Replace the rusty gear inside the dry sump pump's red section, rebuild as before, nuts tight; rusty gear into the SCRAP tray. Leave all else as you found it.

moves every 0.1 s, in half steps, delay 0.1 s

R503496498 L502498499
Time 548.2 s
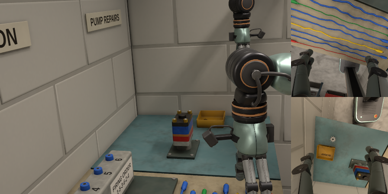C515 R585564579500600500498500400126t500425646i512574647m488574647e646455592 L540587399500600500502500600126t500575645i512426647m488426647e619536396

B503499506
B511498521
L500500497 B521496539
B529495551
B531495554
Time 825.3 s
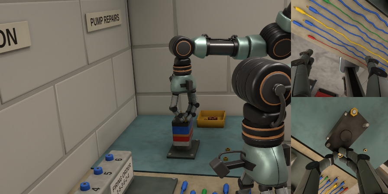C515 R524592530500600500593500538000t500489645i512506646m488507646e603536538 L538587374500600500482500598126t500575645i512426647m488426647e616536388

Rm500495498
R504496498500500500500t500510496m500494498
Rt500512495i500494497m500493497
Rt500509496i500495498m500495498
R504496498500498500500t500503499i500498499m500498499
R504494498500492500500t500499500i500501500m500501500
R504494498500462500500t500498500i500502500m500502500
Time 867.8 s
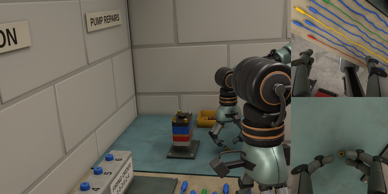C515 R561622533500600500402500481025t500478629i512521631m488521631e636540544 L538587374500600500482500598126t500575645i512426647m488426647e616536388

R498504501500496500500
R496512502500492500500
R498518501
R500522500
R500520500
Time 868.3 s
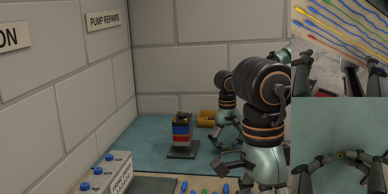C515 R560625533500600500403500478025t500478629i512521631m488521631e635540543 L538587374500600500482500598126t500575645i512426647m488426647e616536388

R501512497
R504506498
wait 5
R503500501
hold
hold
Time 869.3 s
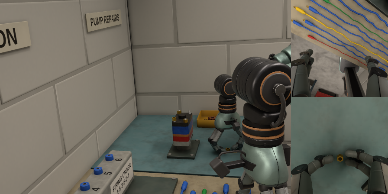C515 R560628533500600500403500478025t500478629i512521631m488521631e634541541 L538587374500600500482500598126t500575645i512426647m488426647e616536388

Rt500506500i500495500m500495500
hold
Ri500495500m500495500
Rt500503500i500495500m500495500
Ri500495500m500495500
Rt500503500i500495500m500495500
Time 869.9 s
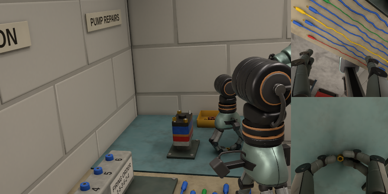C515 R560628533500600500402500478012t500485629i512514630m488514631e634541541 L538587374500600500482500598126t500575645i512426647m488426647e616536388

Rt500503500i500495500m500495500
Rt500504500i500495500m500495500
Rt500504500i500495500m500495500
Rt500499500i500501500m500495500
Rt500501499i500499499m500499499
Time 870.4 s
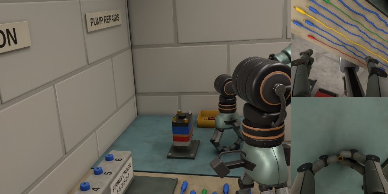C515 R560628533500600500402500478003t500488630i512508631m488508631e634541541 L538587374500600500482500598126t500575645i512426647m488426647e616536388

Rt500503497i500498498m500498498
Rm500499499
Rt500502499i500498499
hold
hold
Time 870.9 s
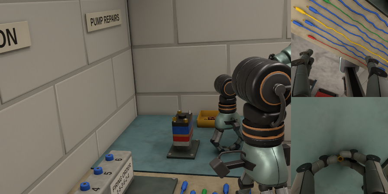C515 R560628533500600500402500478003t500488629i512508630m488508630e634541541 L538587374500600500482500598126t500575645i512426647m488426647e616536388

R502492499
R500486500
R500476500
R500466500500504500500m500498499
R492456506500520500500
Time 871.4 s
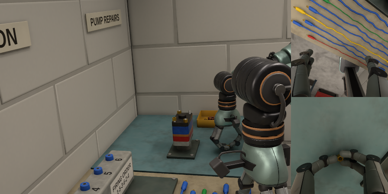C515 R560624533500600500402500478003t500488629i512508630m488508631e635540542 L538587374500600500482500598126t500575645i512426647m488426647e616536388

R480444513500538500500
R466430521500564500500t500502499i500497499
R456422528500586500500
R448414531500600500500t500503499
R445410533500606500500
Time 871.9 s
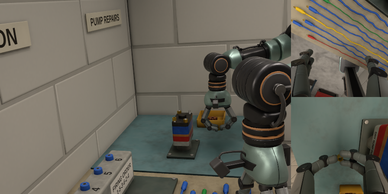C515 R551607539500600500406500533003t500488629i512508630m488508631e630536551 L538587374500600500482500598126t500575645i512426647m488426647e616536388

R443414536500608500500
R442422536500606500500m500497499
R442446536500594500500
R445470535500578500500
R461496526500556500500
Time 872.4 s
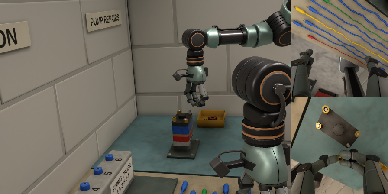C515 R535588549500600499471501596003t500488629i512508630m488508631e616529559 L538587374500600500482500598126t500575645i512426647m488426647e616536388

R478514514503532501500
R492522506503514501500
R500520500
R502512499
hold
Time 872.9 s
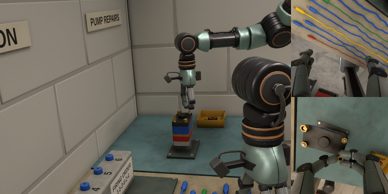C515 R530593552500600500492500600003t500488629i512508630m488507631e610529556 L538587374500600500482500598126t500575645i512426647m488426647e616536388

hold
hold
R504498498
hold
R503496497
R503496497
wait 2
